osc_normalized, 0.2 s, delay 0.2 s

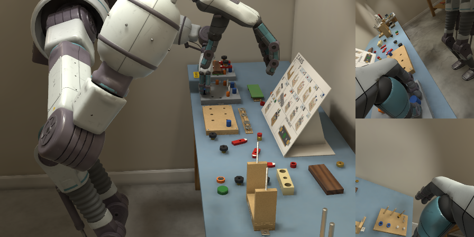R 470 -601 1352, 1 1 -100, 96 -26 1, 119, tips 21 -14 152, 30 130 154, 6 130 155. L 467 512 851, -1 0 -100, 0 100 0, 10, tips 20 -42 153, 34 -72 155, 8 -74 154. Base. Camera 331 -1613 1696, 0 91 -42, 100 -2 -3

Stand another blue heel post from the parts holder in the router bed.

[0.000, 0.000, 0.000, 0.000, 0.000, 0.000, -1.00, 0.000, 0.000, 0.000, 0.000, 0.000, 0.000, 0.000, 0.000, 0.000, 0.000, 0.000, 0.000, 0.000, 0.000, 0.000, 1.00, 0.000, 0.000, 0.000, 0.000, 0.000, 0.000, 0.000, 0.000, 0.000, 0.000, 0.000, 0.000]
